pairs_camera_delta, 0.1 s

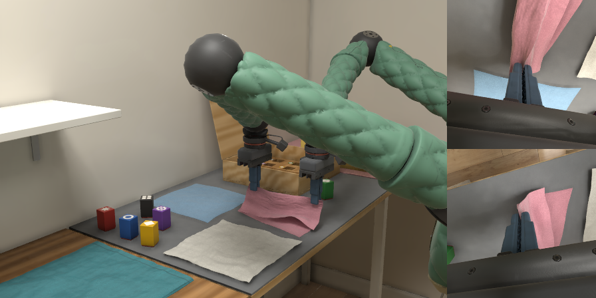R 252 137 1401, 1 97 25, -62 20 -76, 2. L 93 109 1517, 1 97 25, -62 21 -76, 2. Base. Camera 564, -1 -97 -25

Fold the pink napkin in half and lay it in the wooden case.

R: position x=-3 y=-24 z=+4 grip=+3 | L: position x=-2 y=-24 z=+5 rotation rx=+0.0 ry=+0.0 rz=+0.1 grip=-2 | base forward=+0 left=+0 turn_left=+0.0
